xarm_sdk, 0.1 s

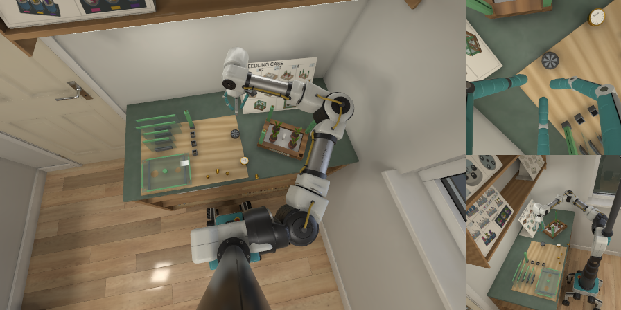R 589 -119 245, 1 -1 -100, -40 92 -1, 33, tips 0 -34 199, 15 9 199, -16 9 199. Base. Camera 56 -17 1031, 35 -6 -93, -17 -99 0
arm.set_servo_cartesian([589.5, -119.3, 245.0, -179.4, 0.3, -156.6])
arm.set_gripper_position(162)
arm.move_thumb(0.0, -33.5, 199.1)
arm.move_index(15.2, 8.7, 199.2)
arm.move_middle(-15.6, 9.0, 199.4)
base.move(0.0, 0.0, 0.0)

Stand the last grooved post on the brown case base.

arm.set_servo_cartesian([605.9, -47.7, 245.8, -179.5, 0.2, -163.6])
arm.set_gripper_position(161)
arm.move_index(15.7, 8.4, 199.1)
arm.move_middle(-15.4, 8.8, 199.3)
base.move(0.1, -0.2, 0.0)
